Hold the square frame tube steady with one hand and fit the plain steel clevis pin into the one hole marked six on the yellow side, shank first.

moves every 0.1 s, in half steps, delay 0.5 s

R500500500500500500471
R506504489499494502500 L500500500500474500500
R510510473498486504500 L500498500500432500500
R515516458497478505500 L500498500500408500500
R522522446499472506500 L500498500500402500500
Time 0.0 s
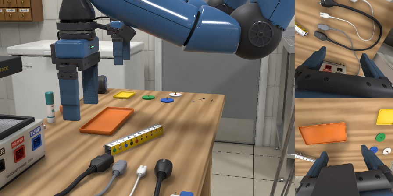C515 R483546551500600500517500599094e559505532 L473546415500600500483500401094e550510414

R523526440498470508500 L501500498500402500500
R524526438496468507500 L503500499500402500500
R524526438496468507500 L502500501500402500500
R524528438498468508500 L499498502500402500460
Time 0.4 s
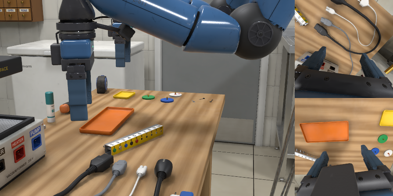C515 R485548547498600499509501600085e561506531 L473546415500600500517500401094e550510414

R522528437497468510500 L500504513502422501460
R523526435495468509500 L502512530506454501460
R525526436496470507500 L503520549509470500460
R525526436496470507500 L503526563511470501460
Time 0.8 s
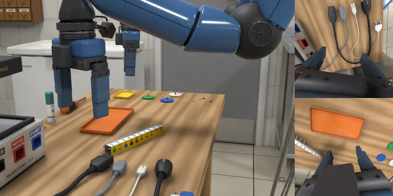C515 R491554532493600496482503598065e573512525 L474546415500600500586500448094e550510414

R525528436495468509500 L504530568512468499463
R525528436497468510500 L504530568512466499500
R525526436497468510500 L503526567512466499500
R525526436495468509500 L503526567513466498500
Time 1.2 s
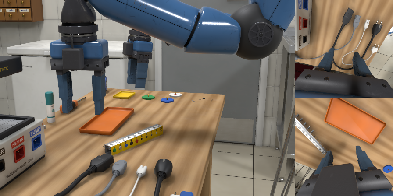C515 R496560518488599491459503591065e582516521 L474549422500600504599501489037e551511416

R521524443496474507500 L502526564514466496500
R516520457497480505500 L503526563514466494500
R510510473498486504500 L501524562513466493500
L501524562513468493500
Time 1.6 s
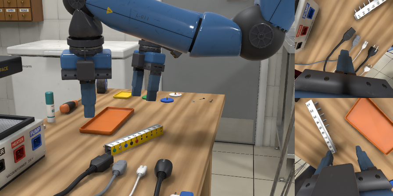C515 R502567504484598486437501578065e591517519 L474555437498599512599500515000e553512419

R501500498 L502524560514468491500
L505524559512468490500
L503524558510468490500
L503524558510468490500
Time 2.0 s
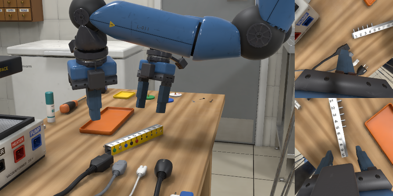C515 R506571494483597481425500567065e595518518 L474561451498598521591493540000e553511422

L503520549510470490500
L503514538508476493500
L501508523506486497500
L500504509
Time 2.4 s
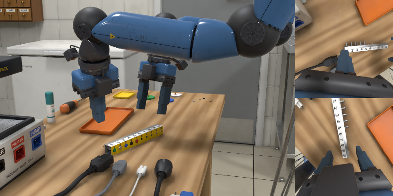C515 R506571494483597481425500566065e595518518 L474567465499596529578482561000e552511425

hold
hold
R500504500500500500485 L500502500
R498524499 L497516505
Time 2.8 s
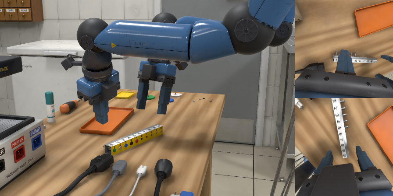C515 R506571494483597481425500566065e595518518 L475571473498594535564474572000e551510427

R496546498500502500475 L493532512
R496556498 L493538512500502500500
R496554498 L496534512
R499544497 L499520506
R501534498
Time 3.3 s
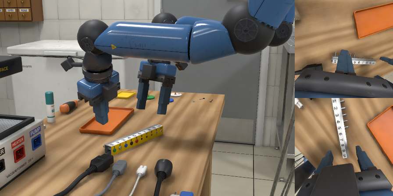C515 R506572494483597481425500566065e594518518 L475572474498594535564474572000e551510427

R500518500
hold
hold
R500500500500500500460
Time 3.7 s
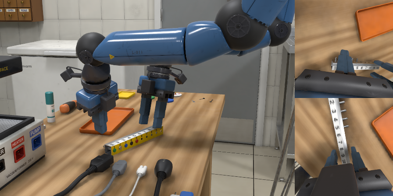C515 R505584493483597481426500567040e593518518 L473579476499594535565474572000e548508429

hold
hold
hold
hold
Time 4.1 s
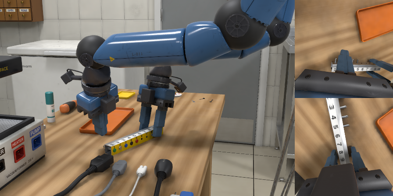C515 R505587493483597481426500567040e593518518 L473579476499594535565474572000e548508429

hold
hold
hold
hold
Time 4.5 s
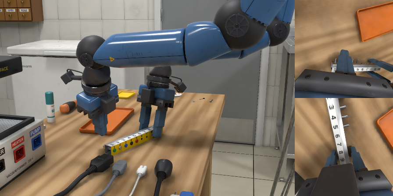C515 R505588493483597481426500567031e593518518 L473579476499594535565474572000e548508429

hold
L504512502
L504522505
L503526506
L503524506
L507518499
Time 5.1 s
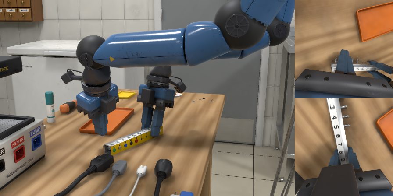C515 R505588493483597481426500567025e593518518 L473579476499594535565474572000e548508429

L510512494
L512506490
L512500490
L511500492
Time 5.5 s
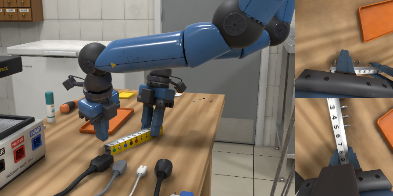C515 R505588493483597481426500567025e593518518 L474584477499594535565474572000e547508429

L507500495
L504498497
L502500496
hold
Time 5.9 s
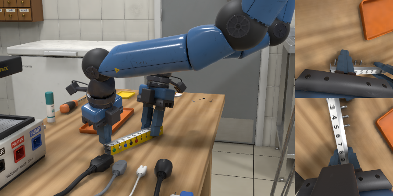C515 R505588493483597481426500567025e593518518 L476586476498594535565474572000e549509428

L501498498
L497490501
L496480500
L498466492
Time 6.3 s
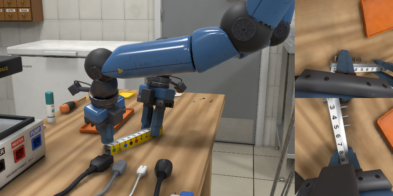C515 R505588493483597481426500567025e593518518 L477586475498594535565474572000e551510428

L504458480498500499519
L525470466
L545490454
L555508452
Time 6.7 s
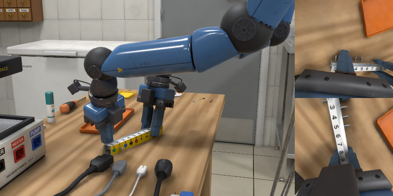C515 R505588493483597481426500567025e593518518 L477585475499594535565474572000e551510428

L550516461
L535526478
L518532496
L506522501
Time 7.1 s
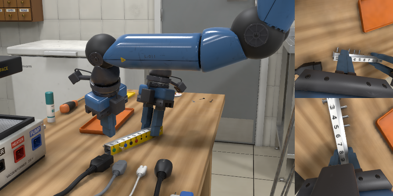C515 R505588493483597481426500567025e593518518 L482578468499594535565474572011e559513423

hold
hold
hold
L498504504
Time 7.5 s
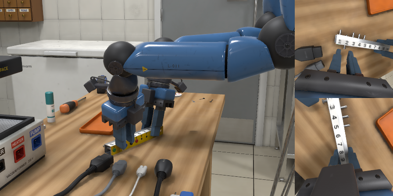C515 R505587493483597481426500567025e593518518 L490583462499594535565474572019e566516420

L495508509
L494510511
L495510509
hold
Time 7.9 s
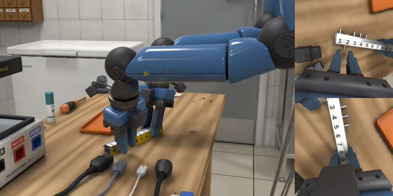C515 R505588493483597481426500567025e593518518 L490584463499594535565474572019e567516420

hold
L500500500502500501481
hold
hold
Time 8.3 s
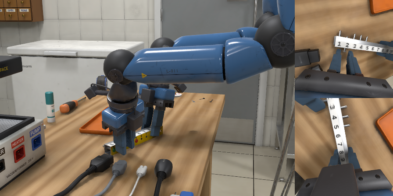C515 R505588493483597481426500567025e593518518 L489587464499594535565474572019e565515421

hold
hold
hold
hold
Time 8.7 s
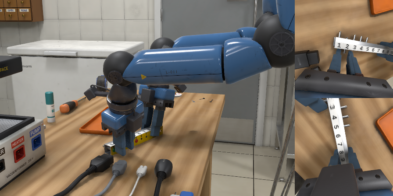C515 R505588493483597481426500567025e593518518 L489587465499594535565474572019e565515421

hold
L512498490
L522498480
L527500476
L527500478
L532500487
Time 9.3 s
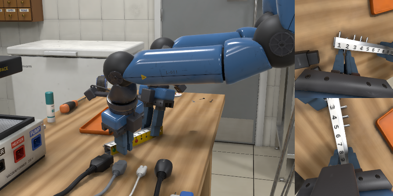C515 R505588493483597481426500567025e593518518 L489587465499594535565474572009e565515421

L536500501
L540500523
L545500542
L546500550
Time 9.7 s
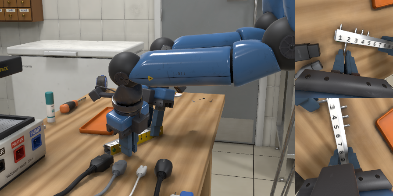C515 R505588493483597481426500567025e593518518 L494587461498594535565474571009e571517419

L543500548
L526498536
L509498525
L501500514
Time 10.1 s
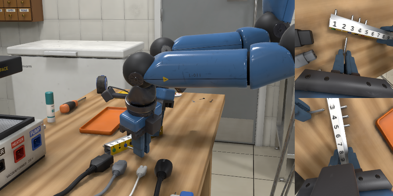C515 R505588493483597481426500567025e593518518 L502587463498594535565474572009e578518418

hold
hold
hold
L497498501
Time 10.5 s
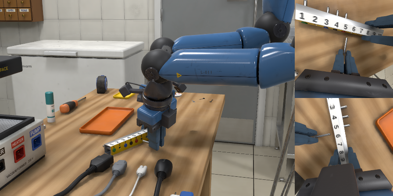C515 R505588493483597481426500567025e593518518 L509587472498594535565474572009e581519417

L495498502500502500500
L494500503
L494500506
L494500506
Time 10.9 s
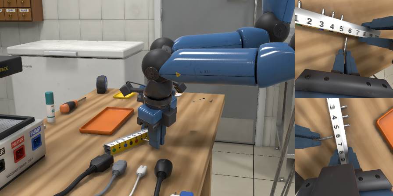C515 R505588493483597481426500567025e593518518 L509587474499594535565474571009e581518418

L495500504
L496498503
L499498502
hold
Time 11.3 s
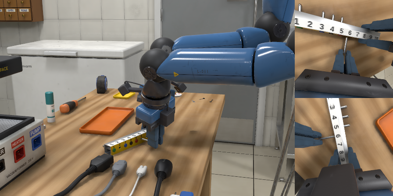C515 R505588493483597481426500567025e593518518 L508587475499594535565474571009e579518419

hold
L492500507502502501500
L483500516
L483498516499502502500
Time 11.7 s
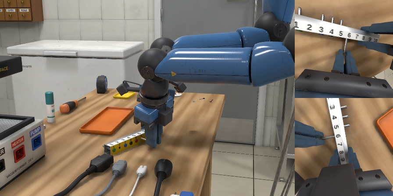C515 R505588493483597481426500567025e593518518 L507587475499594535565474571009e578518419

L489500512
L490500510
L491500509
L494498506
hold
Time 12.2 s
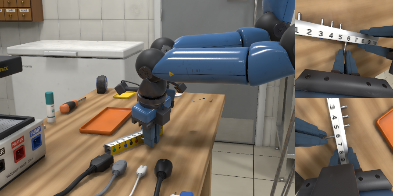C515 R505588493483597481426500567025e593518518 L505587477499593536566474570009e576518420

hold
hold
L500500500502500501510
L500500500500500500507
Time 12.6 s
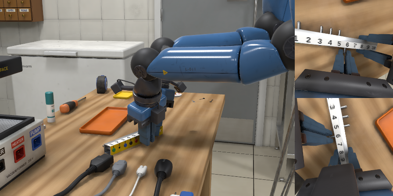C515 R505588493483597481426500567025e593518518 L503587479499594535567475570009e573517422

hold
hold
L505500496
L510498490501498498500
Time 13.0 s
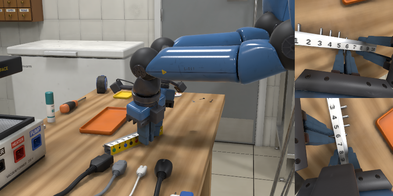C515 R505588493483597481426500567025e593518518 L502587480498593536567474570009e573517422

L513498489499496497500
L511500492496498495500
L507502495494500494500
hold
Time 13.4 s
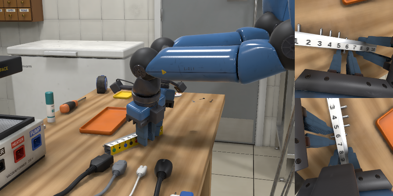C515 R505588493483597481426500567025e593518518 L502587480498594535567475570015e573517422

hold
hold
L500498500500500500484
hold
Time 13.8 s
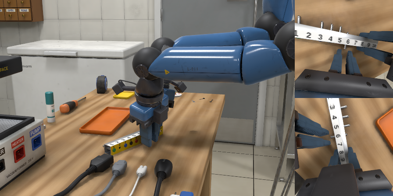C515 R505588493483597481426500567025e593518518 L505587477501594533565474572016e574517421

L500500500
hold
hold
hold
L497498501
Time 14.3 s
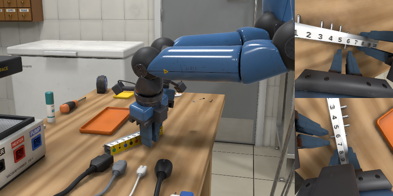C515 R505588493483597481426500567025e593518518 L505587477501594533565474572015e574517422

L492498507
L490500510
L490500510
L494500508
L495500504
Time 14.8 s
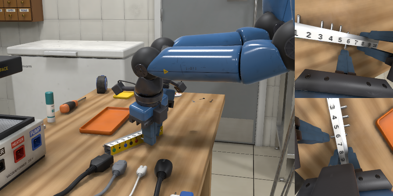C515 R505588493483597481426500567025e593518518 L505587477501594533565474572000e574517422

L496498503
hold
hold
hold
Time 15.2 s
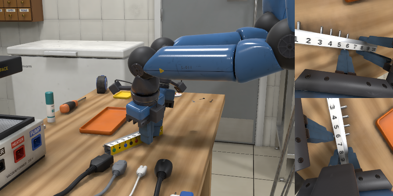C515 R505588493483597481426500567025e593518518 L503587479501594533565474572000e572517423

R502498501500500500525 L502498496
R503498499500500500535 L504492493
L503478486
R500500500500500500540 L494462481500500500540
R500500500500500500530 L480450474500500500540
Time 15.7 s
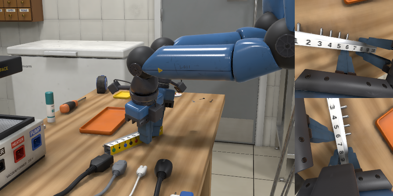C515 R505588493482597481426500567025e593518518 L502587480501595533565474572000e571517424

R500496500500500500526 L465442468500502500540
R501480503 L455438465500502500540
R502462505 L453440466500500500540
R505448507 L460450472498500499540
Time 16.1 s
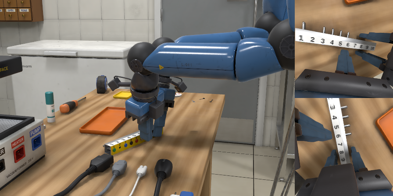C515 R505587493483597481426500567054e593518518 L502582477501594533565474572000e572517422

R507438508 L470464480498500499540
R509436509 L485482490500500500540
R507438508 L497494496500500500528
R506448506
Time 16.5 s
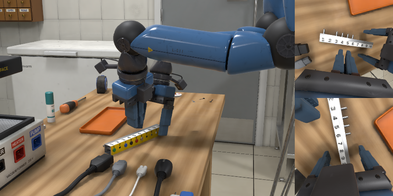C515 R505583494482597481426500567080e594518518 L493569469501594533565474571023e567516422

R503460504 L500500500
R501478503
hold
hold
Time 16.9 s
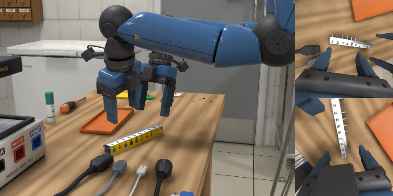C515 R507569496482597481426500567080e596518519 L489564466501594533565474571080e564515422

hold
hold
hold
hold
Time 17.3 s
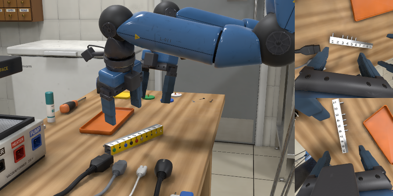C515 R507564496483597481426500567080e596518519 L489564466501595533565474571080e564515422

hold
hold
hold
hold
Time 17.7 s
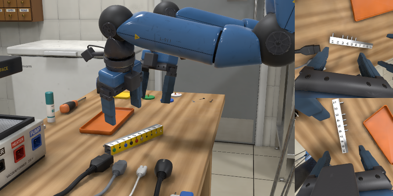C515 R507564496483597481426500567080e596518519 L489564466501595533565474571080e564515422

hold
hold
hold
hold
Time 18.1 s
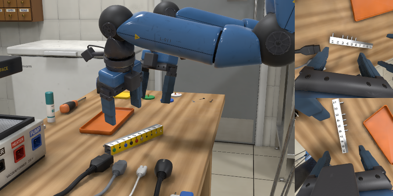C515 R507564496483597481426500567080e596518519 L489564466501595533565474571080e564515422

done
